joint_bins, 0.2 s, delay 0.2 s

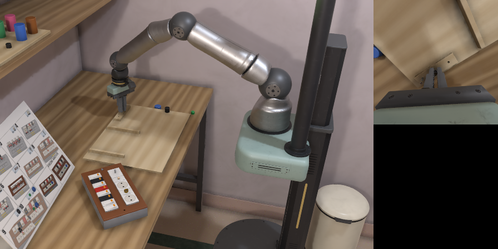R joints 2 58 -12 73 14 50 12, 669 -104 39, 0 0 -100, 50 86 0, 7. Torso joints 529. Base. Camera 23 1431 996, 19 -83 -53, -97 -24 2

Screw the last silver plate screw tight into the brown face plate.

124 113 134 141 119 128 106 1 128 128 128 128
